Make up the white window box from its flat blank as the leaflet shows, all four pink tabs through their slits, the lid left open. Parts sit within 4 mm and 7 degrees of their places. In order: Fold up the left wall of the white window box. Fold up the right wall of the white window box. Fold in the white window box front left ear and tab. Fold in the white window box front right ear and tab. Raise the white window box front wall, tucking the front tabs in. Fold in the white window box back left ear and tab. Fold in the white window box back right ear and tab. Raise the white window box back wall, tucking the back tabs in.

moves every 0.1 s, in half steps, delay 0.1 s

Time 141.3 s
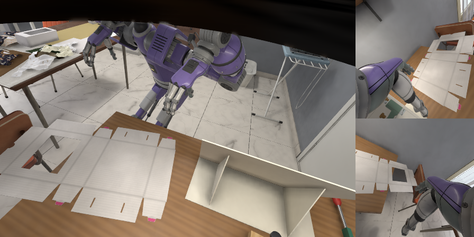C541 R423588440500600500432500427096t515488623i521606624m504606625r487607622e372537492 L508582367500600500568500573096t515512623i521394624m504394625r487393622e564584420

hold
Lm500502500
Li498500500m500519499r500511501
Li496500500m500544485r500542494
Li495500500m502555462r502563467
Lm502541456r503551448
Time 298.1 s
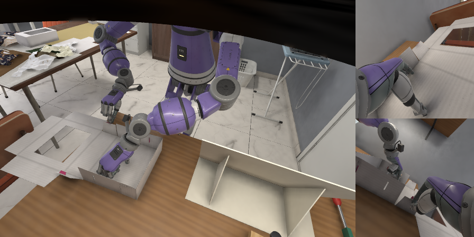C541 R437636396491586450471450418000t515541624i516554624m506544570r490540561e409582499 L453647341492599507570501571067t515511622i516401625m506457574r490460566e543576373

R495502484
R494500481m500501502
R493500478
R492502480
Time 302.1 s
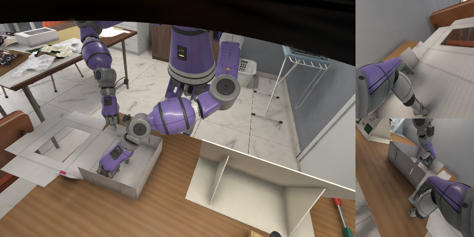C541 R441646402512599500514498401014t515526625i515567625m506544575r490540566e398563482 L453647341491599507570501571067t515511622i515401625m506457574r490460566e543575373

R496502491 Li500508502
R494502486503500499500i500501501
R494500481509500500500
R498498483517498502500
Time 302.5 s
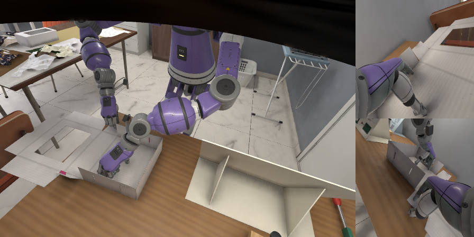C541 R441646401512599501514500401013t515526625i516565625m506544575r490540566e398563481 L453647341491599507570501571067t515511622i515401626m506457574r490460566e543575373

R498500483519498503500i499503500e500474448
R498500483517498502500 Li500507501
R495500484511500501500i499504500
R495500484504500500500
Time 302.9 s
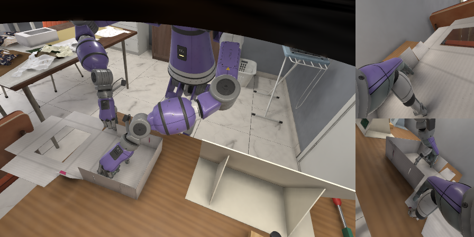C541 R440646398510599513515511402014t515526625i515566625m506544575r490540566e398558472 L453647341491599507570501571067t515511622i515401626m506457574r490460566e543575373

R493500483496500500500i499504501
R492502485489500499500
R493502492481502497500
R496504500475504496500
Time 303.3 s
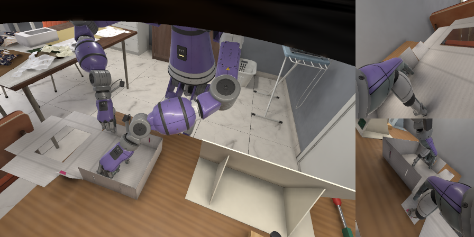C541 R439646395511599509515507401016t515526625i515569626m506544575r490540566e398558470 L453647341491599507570501571067t515511622i515401625m506457574r490460566e543575373

R499506506471504496500i500498500
R498506508469504495500
R497508510466504496500i500498499
R497510510468504497500
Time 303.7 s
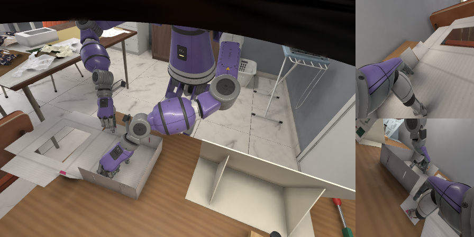C541 R439645395514598488512487402015t515526624i515568626m506544574r490540566e398565481 L453647341491599507570501571067t515511622i515401625m506457574r490460566e543575373

R498514508479504498500 Li501508502
hold
R499514497
hold
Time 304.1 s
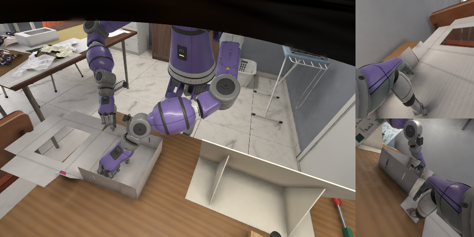C541 R439645396514596476510475404012t515528624i515567625m506544575r490540566e401572491 L453647341492599507570501571066t515510622i516401626m506457574r490460566e543575373

Rt500497500
R500514496501498498500
R500512491513498500500t500497501
R502510488526496502500t500496501
R503508486534496504500t500496502
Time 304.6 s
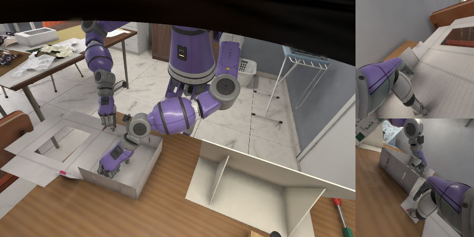C541 R439645396514597482511480403013t515527623i515567625m506544575r490540566e400570489 L453647341492599507570501571066t515510622i516401626m506457574r490460566e543575373

R501506489534496504500 Li500507501
R503504499529496504500t501498501e494454435
R504502509526496502500
R503500515517498502500
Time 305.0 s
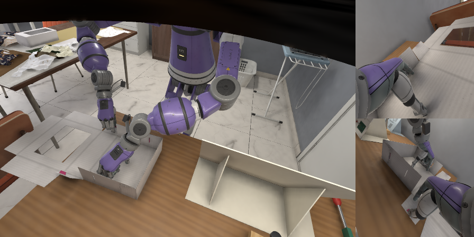C541 R439646396511599504514502401016t515525625i515567625m506544575r490540566e398561475 L453647341491599507570501571067t515511622i516401625m506457574r490460566e543576373

R506500519t500501500
R507502522
R506502519498500499500t500502499 Li500507502
R503502511
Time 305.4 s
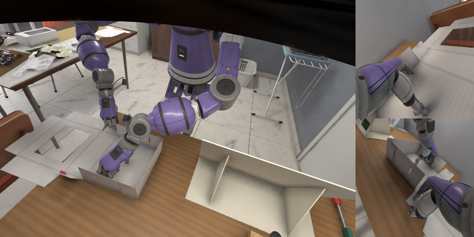C541 R441646400511599508514507401016t515525625i515567625m506544575r490540566e397558474 L453647341491599507570501571067t515511622i516401625m506457574r490460566e543575373

R501502503498500499500t500501500
Li500507501
Li500506501
hold
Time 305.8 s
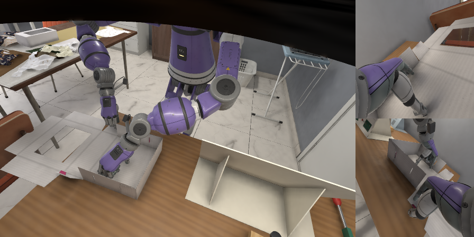C541 R441646401511599507514506401014t515526625i515567625m506544575r490540566e397559476 L453647341491599507570501571067t515511622i516402626m506457574r490460566e543575373

R498500499492502498500 Li500505501
R497494501480502496500
R495490504472504497500
R495490502472504497500
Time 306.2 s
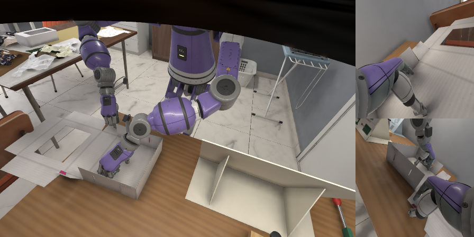C541 R441645401513599498513497401014t515526625i515567625m506544575r490540566e397561480 L453647341491599507570501571067t515511622i516401626m506457574r490460566e543575373

R496494500477502497500
R497496501480502496500
R497496501475504496500
R495496504466504496500
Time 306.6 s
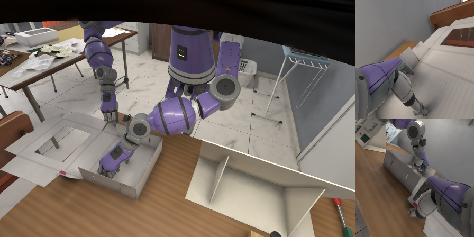C541 R440643401515597482511480403014t515526625i515567625m506544575r490540566e398566490 L453647341491599507570501571067t515511622i516401626m506457574r490460566e543575373

R496498507471504496500 Li500505501
R494502506483502498500
hold
Li499505501
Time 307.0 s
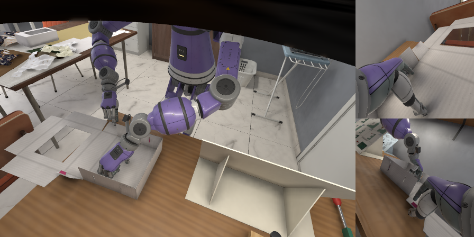C541 R440642401516593466509464407014t515526625i515567625m506544575r490540566e403573501 L453647341491599507570501571067t515511622i515401626m506457574r490460566e543575373

hold
R499502497
R498508495
R497514489498500499500 Li500504501
R494512481
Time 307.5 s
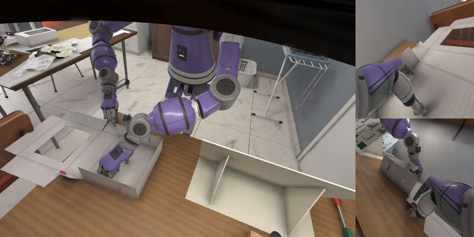C541 R440643401516592465509464407014t515526625i515567625m506544575r490540566e404574501 L453647341491599507570501571067t514511622i515401626m506457574r490460566e543575373

R493506476
R492496477
R494490481
R495482484502500501500
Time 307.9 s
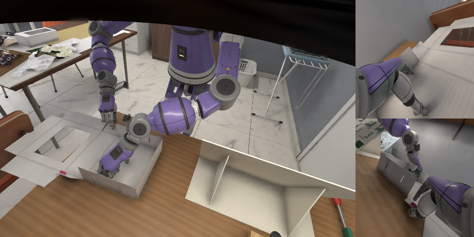C541 R438643397516592465508463407014t515526625i515567625m506544575r490540566e404575498 L453647341491599507570501571067t515511622i515401626m506457574r490460566e543575373

R495478479506502501500
R491476470515510501500 Li500503500
R487476461520516501500
R484480449520520501500e486470433
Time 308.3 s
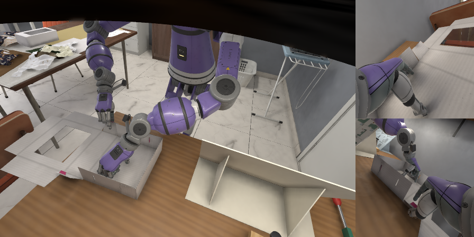C541 R437640393515594468506467406014t515526625i515567625m506544575r490540566e401571493 L453647341492599507570501571067t515511622i515401626m506457574r490460566e543575373

R481488442516520499500
R478500439512520499500 Li500504501
R479510446509522500500 Li500505501
R485516460504522500500 Li500506502
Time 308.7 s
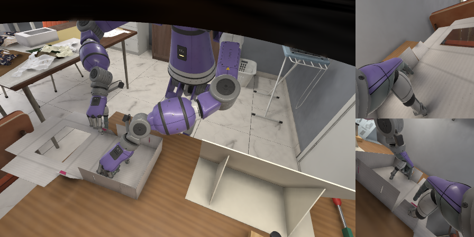C541 R433637381511597478491479403015t515526625i515567625m506544575r490540566e400567480 L453647341492599507570501571067t515511622i515401625m506457574r490460566e543575373

R491514479502522501500 Li500507502
R498500508500522500500
R502486535501522498500 Li500507501
R491498563501512489500
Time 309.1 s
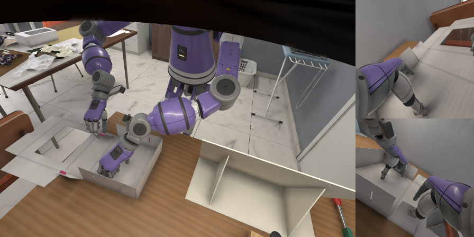C541 R432638379508597478475481405014t515526625i515567625m506544575r490540566e402572476 L453647341491599507570501571067t515511622i515401626m506457574r490460566e543575373

R480518576503504481500
R481522565503500486500
R494514545
R501506519 Li501507502
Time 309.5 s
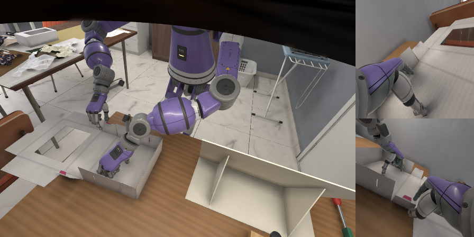C541 R429640392515597479470484406014t515526625i515567625m506544575r490540566e400570489 L453647341491599507570501571067t515511622i515401625m506457574r490460566e543575373

hold
hold
R498502499
hold
Li500506501
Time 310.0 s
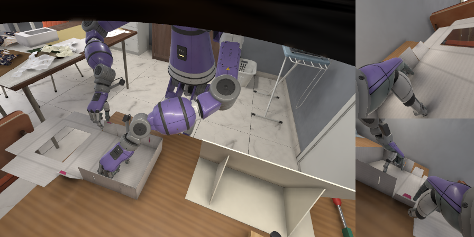C541 R429640395515597479470485406014t515526625i515567625m506544575r490540566e400570491 L453647341491599507570501571067t515511622i516402626m506457574r490460566e543575373

Rt500504499i500498500
Rt500506499i501496500 Li500505501
Rt500505500
Rt500503500i501496500
Rt500503500i500496500
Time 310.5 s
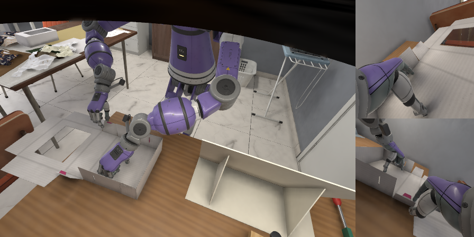C541 R430640395515597480470485406008t515531624i516564625m506544574r490540566e400570491 L453647341491599507570501571067t515511622i516401626m506457574r490460566e543575373

Rt500504500i500496500
Ri500496500 Li500505501
Rt499504500i500496500
Rt499504500i500496500 Li500504501
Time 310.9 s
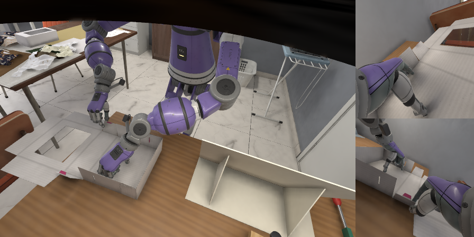C541 R430640395515597479470485406001t515535624i516559625m506544574r490540566e400570491 L453647341491599507570501571067t515511622i516401626m506457574r490460566e543575373

Rt500504500i501496500
Rt500504500i500495500
Rt500504500i500495500
Ri500496500
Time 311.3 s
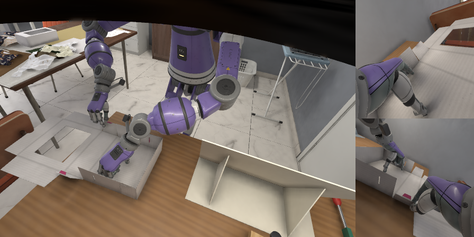C541 R430640395515597479470485406000t515539624i516555626m506544574r490540566e400570491 L453647341491599507570501571067t515511622i516401626m506457574r490460566e543575373

Rt501504498i501496498m500500499 Li500503500
Rt501509496i501492496m500500497r500500497
Rt502511495i502490495 Li499503500
Rm500500497r500500497
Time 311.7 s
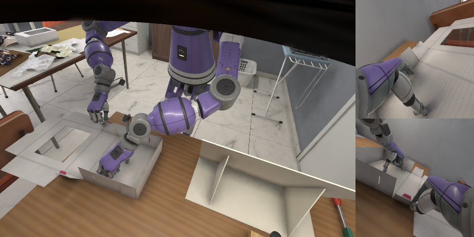C541 R430640395515597479470485406000t515540624i516553625m506544573r490540565e400570491 L453647341491599507570501571067t515511622i516401625m506457574r490460566e543575373

R501500498500498500500t501510497m500500497r500500497
R504494497503496504500m500500497e494488490 Li500505501
R508486498506492510500m500500497r500500497
R518478496509486516500 Li500506501
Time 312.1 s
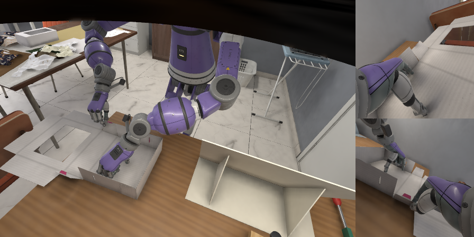C541 R430639395514597481472485405000t515541624i517553625m506544569r490540561e400569491 L453647341492599507570501571067t515511622i515401625m506457574r490460566e543575373

R523476494510482519500m500500497r500501497 Li500507502
R525478495509484521500
R523482494509486518500 Li500508502
R523486494508486515500i502489496m500500497r500501498
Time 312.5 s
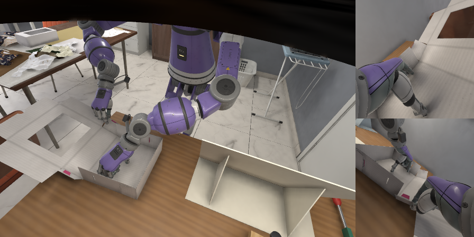C541 R434635394502599487485488402000t515541624i516554625m507544566r490541558e399566486 L453647341491599507570501571067t515511622i515402626m506457574r490460566e543575374

R522486493506486514500
R523488494505488516500 Li500507501
R526490493505488516500
R526492493507488517500
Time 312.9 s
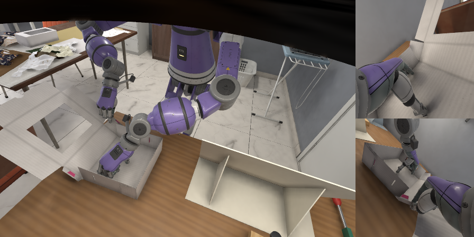C541 R438632393491599491495490401000t516541624i517554625m507544563r490542556e399566480 L453647341491599507570501571067t515511622i515402626m506457574r490460566e543575373

R526492493507488517500
R526494493505488516500
R527496492503488515500
R528496490503488515500
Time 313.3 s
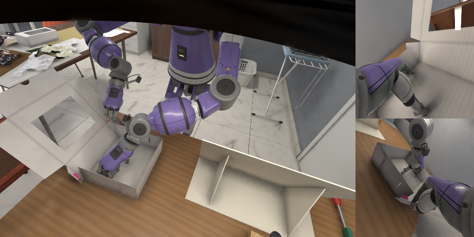C541 R443630392480598493504494400000t515541624i517554625m507544563r490542556e400566474 L453647341491599507570501571067t515511622i515402625m506457574r490460566e543575374

R528498490504488518500e512502456
R535502489504486522500e518506449
R543506487502484526500e527512444
R541508488502484526500
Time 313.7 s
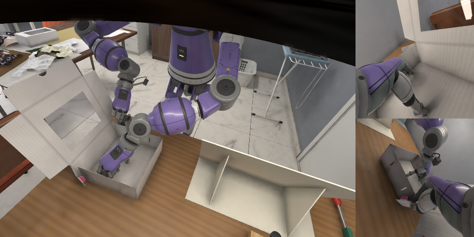C541 R449630390467594493514497401000t515541624i517553625m507544563r490542556e403568466 L453647341491599507570501571067t515511622i515402625m506457574r490460566e543576373

R534510491500488521500
R524510493501492512500
R516508495
R507504495
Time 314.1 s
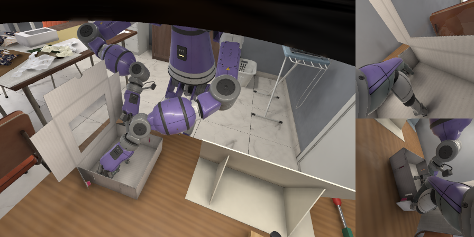C541 R455632389456589490522500402000t515541624i517553625m507544563r490542556e408571457 L453647341491599507570501571067t515511622i515402625m506457574r490460566e543576373

R504502497
hold
hold
L506504506t502488504i500510502
L506478506t501483503i500510501
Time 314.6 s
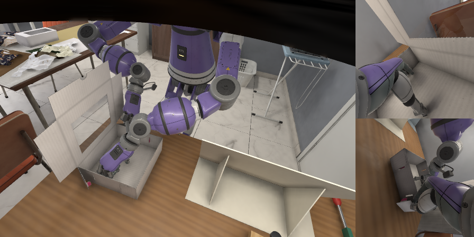C541 R455632388456589490522500402000t515541624i517553625m507544563r490542556e409571457 L453647341491599507570501571067t515511622i515402625m506457574r490460566e543575373

L508446502t500482502i500512500
L509420496500496500500t499491499
L510414494503494499500t499494499i499506499e524460476
R497502501 L506414489504492502500t500491499i500510499e516458479
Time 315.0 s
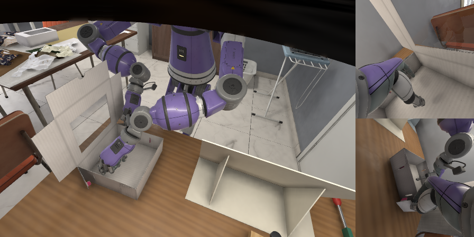C541 R456632388456589490522500403000t515541624i517553625m507544563r490542556e409571457 L455638341492599507569501572042t515493625i515414626m506457574r490460566e548572371

L490434481506484506500t500489500i500511500e498472487
R497500501 L472458472510478510500t500490500i500505500
L461486470512474511500t500498500i500504500
R497504501 L457492466511472513500t500498500
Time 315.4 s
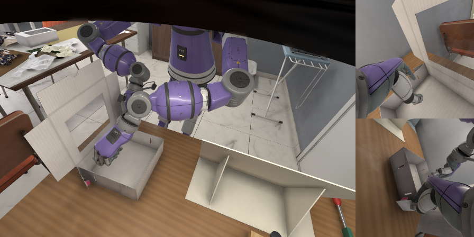C541 R455631388456589490522500402000t515541624i517553625m507544563r490542556e409571457 L453624339488599509563501578028t515484624i515424625m506457574r490460566e548567368

L456502468510472515500t500497499i500506499
L456508468510472515500t501484497i502517497m500500498r500500497
L458518469508472515500t500499500i500501500m500499500r499500500
L459530471506474514500i500495501r500500501
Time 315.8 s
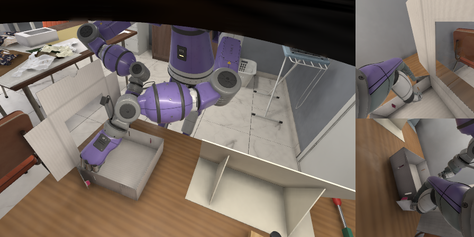C541 R455631388456589490522500402000t515541624i517553625m507544563r490542556e409571457 L443623331475596514545498589018t515477623i516432624m506457574r490460566e538568370

L472548481503482511500i499490502
L485556490502490505500m500500501
L497542496
hold
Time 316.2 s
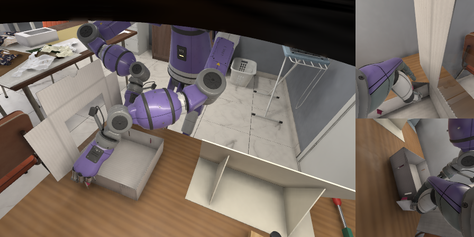C541 R455631388456589490522500402000t515541624i517553625m507544563r490542556e409571457 L437631327467593514533498594023t515479624i515427626m506456574r490460566e529572375

L500504500
hold
hold
hold
